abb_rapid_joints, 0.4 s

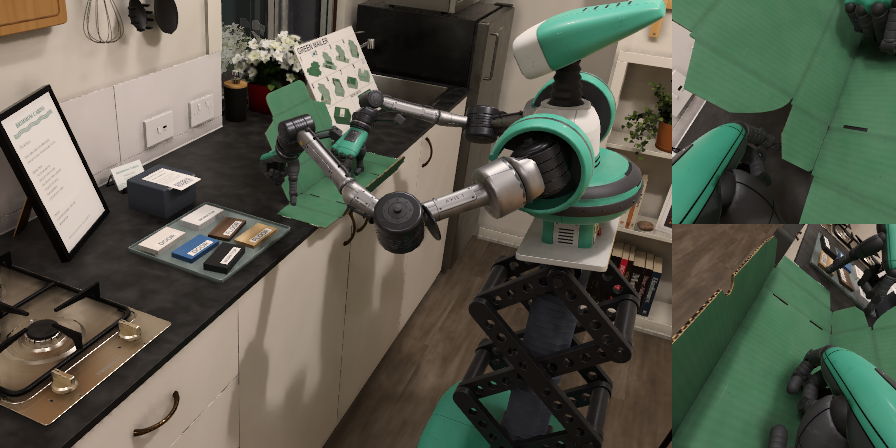R joints 68 27 -53 78 84 -78 -44, 560 -50 897, 0 -1 -100, 13 99 -1, 21, tips 17 21 105, 17 70 105, 6 44 72, -10 41 64, -21 40 58. L joints 67 41 -43 82 71 -73 -14, 624 201 946, 0 0 -100, -76 65 0, 72, tips 15 12 123, 16 -105 123, 6 -44 74, -10 -40 66, -21 -39 60. Torso joints 229. Base. Camera -107 1498 1631, 37 -81 -46, -90 -44 6
T_ROB_R: MoveAbsJ [68.5,26.7,-52.9,77.6,83.8,-77.7,-44.1], vmax, fine, tool0;
T_ROB_R: g_MoveTo 20.7;
T_ROB_R: Set_thumb [16.9,21.2,105.2];
T_ROB_R: Set_index [17.2,70.0,105.4];
T_ROB_R: Set_middle [6.2,43.6,72.3];
T_ROB_R: Set_ring [-9.7,40.7,64.1];
T_ROB_R: Set_little [-20.9,39.7,57.9];
T_ROB_L: MoveAbsJ [67.1,40.8,-43.4,81.7,70.8,-73.3,-14.0], vmax, fine, tool0;
T_ROB_L: g_MoveTo 72.0;
T_ROB_L: Set_thumb [15.3,12.5,122.7];
T_ROB_L: Set_index [15.6,-105.1,123.5];
T_ROB_L: Set_middle [6.0,-43.8,74.0];
T_ROB_L: Set_ring [-10.1,-40.2,65.8];
T_ROB_L: Set_little [-21.0,-38.9,59.6];
Set_torso [229.3];
Set_base [0.0,0.0,0.0];

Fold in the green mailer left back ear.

T_ROB_R: MoveAbsJ [67.8,26.3,-53.2,76.3,83.7,-77.1,-45.3], vmax, fine, tool0;
T_ROB_R: g_MoveTo 23.4;
T_ROB_R: Set_thumb [16.1,21.4,105.5];
T_ROB_R: Set_index [16.2,74.0,107.5];
T_ROB_R: Set_middle [6.2,43.7,73.1];
T_ROB_R: Set_ring [-9.7,40.7,65.1];
T_ROB_R: Set_little [-20.9,38.7,58.9];
T_ROB_L: MoveAbsJ [61.4,47.0,-43.1,97.7,69.5,-72.7,-3.9], vmax, fine, tool0;
T_ROB_L: Set_thumb [15.4,12.5,122.7];
T_ROB_L: Set_index [15.6,-105.2,123.4];
T_ROB_L: Set_middle [6.8,-43.8,74.2];
T_ROB_L: Set_ring [-10.2,-39.6,65.8];
T_ROB_L: Set_little [-20.6,-38.8,59.7];
